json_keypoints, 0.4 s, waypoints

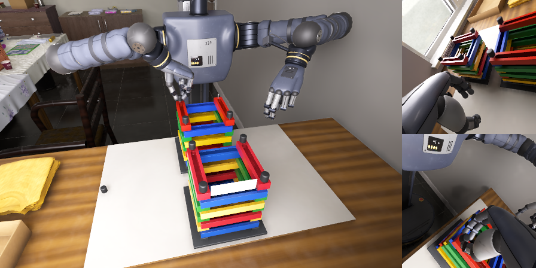R 388 -131 215, -1 -2 -100, -33 94 -1, 9, tips 15 34 124, 23 60 125, 6 57 125, -10 43 56, -22 42 51. L 531 136 208, 0 -1 -100, -69 72 0, 41, tips 15 -19 124, 24 -74 125, 6 -75 125, -10 -41 66, -21 -39 59. Base. Camera 1057 -193 564, -78 15 -61, 20 98 0
{"right": {"points": [389.6, -129.3, 335.3, 393.4, -145.1, 215.5, 383.6, -117.4, 215.1], "thumb": [14.8, 33.9, 124.3], "index": [23.4, 60.1, 125.0], "middle": [6.0, 56.6, 125.5], "ring": [-9.8, 43.1, 55.9], "little": [-22.2, 42.0, 51.1]}, "left": {"points": [530.9, 136.6, 327.6, 509.5, 157.9, 207.5, 552.0, 113.9, 207.7], "thumb": [15.5, -18.6, 124.3], "index": [23.9, -74.3, 125.4], "middle": [6.3, -75.0, 125.4], "ring": [-10.0, -40.6, 66.1], "little": [-21.4, -38.9, 59.5]}, "base": [0.0, 0.0, 0.000]}

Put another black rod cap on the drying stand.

{"right": {"points": [390.4, -128.7, 336.1, 394.0, -146.8, 216.4, 383.2, -116.1, 215.9], "thumb": [14.8, 31.9, 124.3], "index": [23.3, 62.8, 125.2], "middle": [6.0, 59.2, 125.6], "ring": [-9.9, 42.4, 56.1], "little": [-21.9, 42.1, 51.3]}, "left": {"points": [530.9, 136.5, 327.6, 509.5, 157.9, 207.5, 552.1, 113.8, 207.7], "thumb": [15.6, -18.5, 124.3], "index": [23.8, -75.3, 125.4], "middle": [6.3, -75.1, 125.3], "ring": [-10.0, -40.6, 65.5], "little": [-20.6, -38.9, 59.5]}}
